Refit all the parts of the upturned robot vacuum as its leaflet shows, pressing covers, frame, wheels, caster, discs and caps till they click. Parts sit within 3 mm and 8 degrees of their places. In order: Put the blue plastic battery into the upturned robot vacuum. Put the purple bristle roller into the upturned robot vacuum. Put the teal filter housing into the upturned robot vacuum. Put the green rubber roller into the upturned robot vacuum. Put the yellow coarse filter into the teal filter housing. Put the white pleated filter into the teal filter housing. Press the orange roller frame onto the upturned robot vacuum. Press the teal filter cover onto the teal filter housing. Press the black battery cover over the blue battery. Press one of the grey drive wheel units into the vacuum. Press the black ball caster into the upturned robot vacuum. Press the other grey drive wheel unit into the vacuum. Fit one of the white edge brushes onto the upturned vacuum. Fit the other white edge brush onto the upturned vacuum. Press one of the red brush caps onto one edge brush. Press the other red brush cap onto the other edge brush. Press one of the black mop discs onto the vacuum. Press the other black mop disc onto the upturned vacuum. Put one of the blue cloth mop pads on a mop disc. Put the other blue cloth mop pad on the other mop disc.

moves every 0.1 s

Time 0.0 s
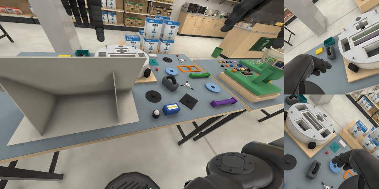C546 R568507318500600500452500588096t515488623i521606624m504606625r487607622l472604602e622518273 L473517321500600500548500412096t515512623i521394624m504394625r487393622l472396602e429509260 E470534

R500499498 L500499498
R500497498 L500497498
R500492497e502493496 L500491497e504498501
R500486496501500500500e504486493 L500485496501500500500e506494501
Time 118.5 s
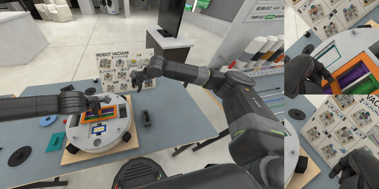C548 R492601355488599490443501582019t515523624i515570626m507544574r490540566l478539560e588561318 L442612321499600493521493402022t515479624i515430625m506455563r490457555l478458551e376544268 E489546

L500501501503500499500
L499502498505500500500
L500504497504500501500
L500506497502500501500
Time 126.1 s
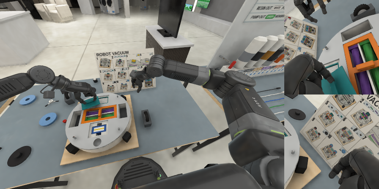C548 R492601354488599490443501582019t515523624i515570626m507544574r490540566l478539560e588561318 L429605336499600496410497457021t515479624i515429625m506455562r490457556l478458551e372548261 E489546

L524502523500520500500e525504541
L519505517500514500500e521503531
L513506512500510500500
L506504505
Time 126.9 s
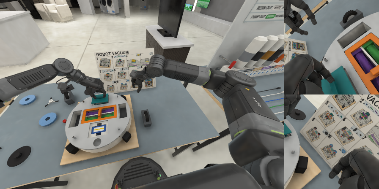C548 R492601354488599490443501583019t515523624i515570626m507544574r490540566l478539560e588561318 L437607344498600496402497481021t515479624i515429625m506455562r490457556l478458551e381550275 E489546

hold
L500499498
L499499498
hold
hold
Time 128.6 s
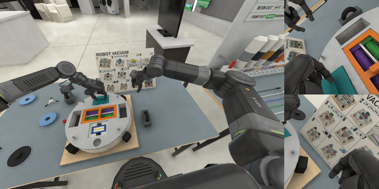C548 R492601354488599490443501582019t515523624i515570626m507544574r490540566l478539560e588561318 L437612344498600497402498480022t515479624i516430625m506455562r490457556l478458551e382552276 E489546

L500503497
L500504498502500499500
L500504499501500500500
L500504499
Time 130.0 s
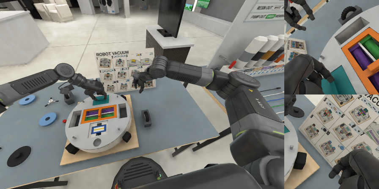C548 R497602354488599491445501583019t515523624i515570626m507544574r490540566l478539560e592561315 L437612344499600499402499480023t515480624i516429625m506455562r490457556l478458551e380553274 E489546

R544513494501503498500 L501498499i500501500
R551515494502504498500 L500490499i500500499
R554516494502504498500 L499481499500499500500t500501500i500499500e499489499
R554516493501504498500 L491476498500496500500t500507500i500493500m500501502r500501502l500501501
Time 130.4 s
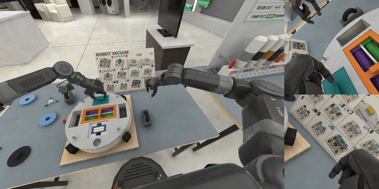C548 R517608351490599494449500586019t515523624i515570626m507544574r490540566l478539560e608563304 L437609344499600499402499480024t515481624i515428625m506455562r490457556l478458551e380551274 E489546

R553516493501504497500e534494466 L479478497500493500500t500508500i500491500m500501506r500502504l500501504
R547514494501504497500 L463486496500488500500t500506500i500493500r500501503l500501503
R540513495501503498500 L451494496500483500500m500500506r500501506l501501505
R529512496501502499500 L446501495500480500500i500498500m500500506l500500503
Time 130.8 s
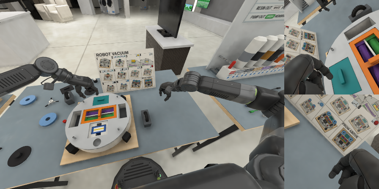C548 R537615350493600496454500589019t515523624i515570626m507544574r490540566l478539560e620561291 L423603343499600499407499464035t515488624i515419625m506456569r490459560l478460555e374549266 E489546

R520510497501502499500 L445504495500480500500m500500505r500500504l500500503e484499469
R511506498 L446506495501481500500r500500502e487498473
L448506495501482500500r500500502l500500501
L455507495500484500500m500500501l501500501
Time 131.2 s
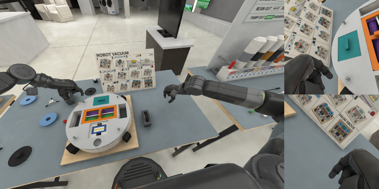C548 R543619349494600497456500590019t515523624i515570626m507544574r490540566l478539560e623561287 L400606342500600500421500439036t515489624i515418625m506456574r490459565l478460558e368549254 E489546

L462507496500486500500r500501501
L471506497500489500500
L480506497500493501500l500501501
L490504499500496501500
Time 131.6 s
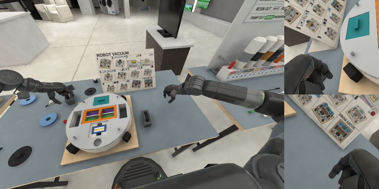C548 R543619349494600497456500590019t515523624i515570626m507544574r490540566l478539560e623561287 L387609341500600499432500427036t515489624i515418625m506456574r490460566l479460559e366551249 E489546

hold
hold
L501499499
hold
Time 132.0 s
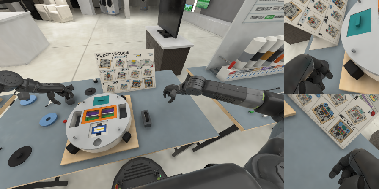C548 R543619349494600497456500590019t515523624i515570626m507544574r490540566l478539560e623561287 L386610341500600499433499426036t515489624i515418625m506456574r490460566l478461559e366551249 E489546

hold
R500499499
R499499499
hold
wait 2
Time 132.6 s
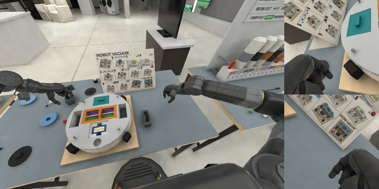C548 R542619349494600497456500590019t515523624i515570626m507544574r490540566l478539560e623561287 L386610341500600499433499426036t515489624i515418625m506456574r490460566l478461559e366551249 E489546

B500503498
B499510491
B497519482
B496530472
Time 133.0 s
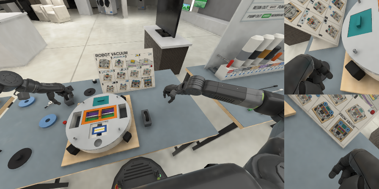C548 R542619349494600497456500590019t515523624i515570626m507544574r490540566l478539560e621561286 L386609341499600499433499426036t515489624i515418625m506456574r490460566l478461559e365551248 E488546

B496539464
R497497498 B496547456
B495553451
B495558446
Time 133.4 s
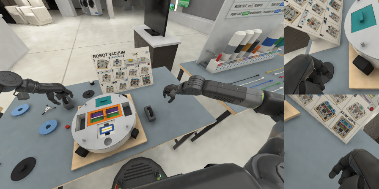C548 R542619349494600497456500590019t515523624i515570626m507544574r490540566l478539560e622561287 L386610341500600499433499426036t515489624i515418625m506456574r490460566l478461559e366551249 E488546

B495561443
B495563442
B495563442
B495560445
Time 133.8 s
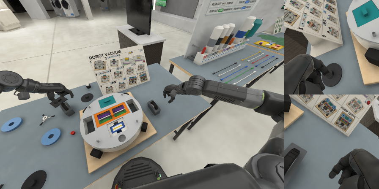C548 R542619349494600497456500590019t515523624i515570626m507544574r490540566l478539560e623561287 L387610341500600499433499426036t515489624i515418625m506456574r490460566l478461559e366551250 E489546

B495556448
B495550453
B496543459
B497534468
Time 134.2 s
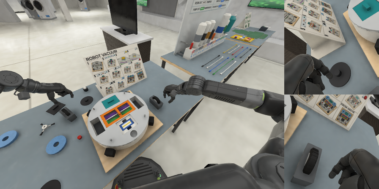C548 R543618349494600497456500590019t515523624i515570626m507544574r490540566l478539560e624561287 L387610341500600499433500426036t515489624i515418625m506456574r490460566l478461559e367551250 E489546

B497525477
B498515486
hold
hold
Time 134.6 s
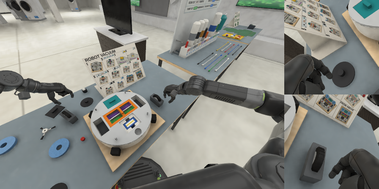C548 R543619349494600497456500590019t515523624i515570626m507544574r490540566l478539560e624561287 L387610341500600499433500426036t515489624i515418625m506456574r490460566l478461559e367551250 E489546

L492502500500496500500 B500500500
L480506498500493500500
L468510497500489500500
L463511497501487500500
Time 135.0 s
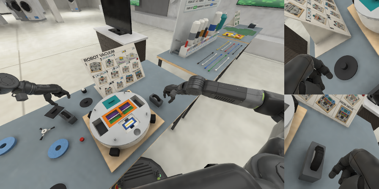C548 R542619349494600497456500590019t515523624i515570626m507544574r490540566l478539560e623561287 L379612341500600499440499420036t515489624i515418625m506456574r490460566l479461559e366552247 E489546

L460512497501485500500
L459513497500485500500
L462512498500486501500
L468510498500488501500e500501500
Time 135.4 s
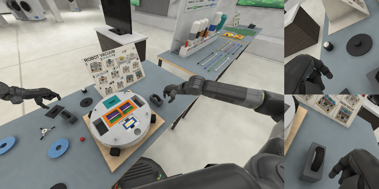C548 R542619349494600497456500590019t515523624i515570626m507544574r490540566l478539560e623561287 L362618340500600499458500409036t515489624i515418625m506456574r490460566l478461559e365555246 E489546

L476509499501491501500e500500501
L484508499501494500500
L492505499500497500500
L498501499
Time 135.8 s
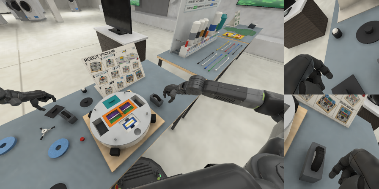C548 R542618349494600497456500590019t515523624i515570626m507544574r490540566l478539560e623561287 L355621340500600500467500405036t515489624i515418625m506456574r490460566l478461559e366555246 E489546

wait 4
L501498500
hold
hold
hold
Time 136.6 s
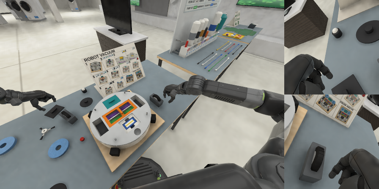C548 R542618349494600497456500590019t515523624i515570626m507544574r490540566l478539560e623561287 L355621340500600500467500405036t515489624i515418625m506456574r490460566l478461559e365555246 E489546

L501509495500499500500
L501518492500498500500
L501521493
L501517497t500497500i500503500
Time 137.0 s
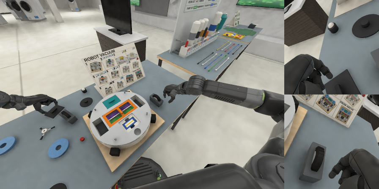C548 R542618349494600497456500590019t515523624i515570626m507544574r490540566l478539560e623561287 L355628338500600500469500405036t515489624i515418625m506456574r490460566l479461559e365557245 E489546

L500514499t500495500i500505500
L500510500i500505500
L501505500t500496500i500505500
L501502499t500496500i500504500
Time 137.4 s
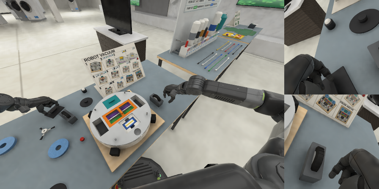C548 R542618349494600497456500590019t515523624i515570626m507544574r490540566l478539560e623561287 L355633338500600500469500405028t515483624i515424625m506456574r490460566l479461559e366559246 E489546

Lt500496500i500504500
Lt500496500i500504500
Lt500496500i500504500
Lt500496500i500499500
Lt500495499i500505499m500500499
Lt501489498i501512498m500500497r500500498l500500498
L500497500t501485496i502518496r500500497l501500497
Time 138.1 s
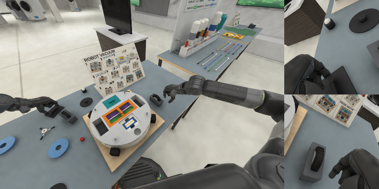C548 R542618349494600497456500590019t515523624i515570626m507544574r490540566l478539560e623561287 L355633338500600500469500405021t515479624i515428625m506456573r490460565l478461559e366559246 E489546

L501488500t501485496m500500497r500500497
L504478499t501483496i502517496m500500497r500500497l501499497
L515469496500501501500m500500497r500500497
L527465493500503500500m500500497r500500497l500500498
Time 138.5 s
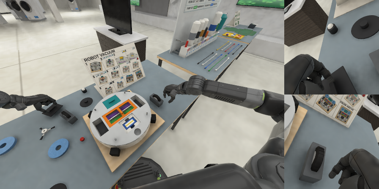C548 R542618349494600497456500590019t515523624i515570626m507544574r490540566l478539560e623561287 L357625337500600500469500405021t515478624i515429625m507456569r490460561l479460555e365556243 E489546

L538462490500505500500m500500497r500500497l500500498e495483482
L545462489500505500500e496484483
L551471488499506499500m500500497r500499498l500499498e498489486
L556481487499507499500
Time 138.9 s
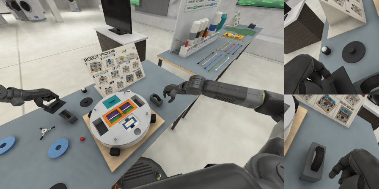C548 R542619349494600497456500590019t515523624i515570626m507544574r490540566l478539560e623561287 L375611333500600500462500408021t515478624i515429625m507456566r491460558l479460553e363551236 E489546

L559488486499507499500
L560491486499507499500m500499498r499499499l500499499
L560491487499507499500
L560491487499508500500
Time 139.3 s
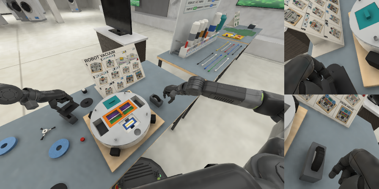C548 R542619349494600497456500590019t515523624i515570626m507544574r490540566l478539560e623561287 L400608327500600499452499412021t515478624i515429625m507455563r490459557l478459551e363550234 E489546

L560492486499508500500r500499499e501493512
L560493486499507499500
L560495486499507499500
L560497486499507499500
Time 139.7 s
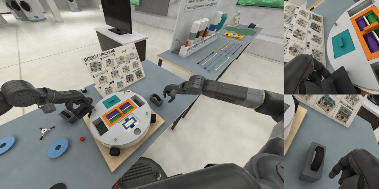C548 R542618349494600497456500590019t515523624i515570626m507544574r490540566l478539560e623561287 L425604321500600497443498418021t515478624i515429625m507455563r490458556l478458551e364547241 E489546

L561499485499508499500
L560500486499508499500
L559500486499507500500e516493541
L560499486499507500500
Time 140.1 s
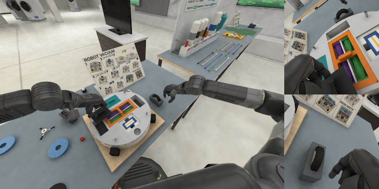C548 R542618349494600497456500590019t515523624i515570626m507544574r490540566l478539560e623561287 L450605315500600496435497424021t515478624i515429625m507455563r490458556l478458551e369546256 E489546

L560499486500507499500
L558501486500507499500
L551503488500506499500
L543506489499505500500e531501537
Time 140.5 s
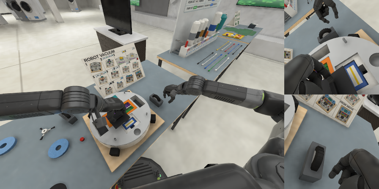C548 R542619349494600497456500590019t515523624i515570626m507544574r490540566l478539560e622561287 L474605309500600495427497431021t515478624i515429625m507455563r490458556l478458551e380546275 E489546

L533508491499504500500
L522509494500503499500
L510506496
L502501498
